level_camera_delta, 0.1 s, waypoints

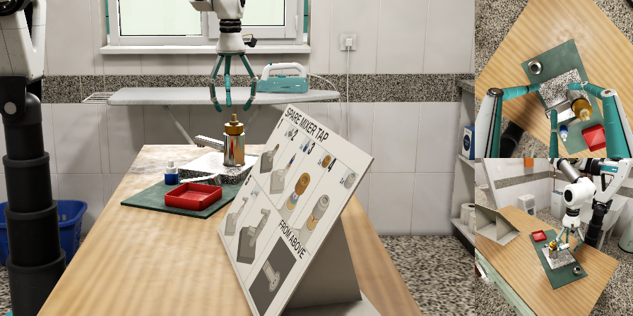R -18 309 1661, 1 100 1, 18 1 -98, 68, tips 0 -40 199, 35 20 199, -35 21 200. Camera 484, 0 27 96, 100 0 0

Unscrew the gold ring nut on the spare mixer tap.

R506470421499518501501t500500500i501500500m500500500
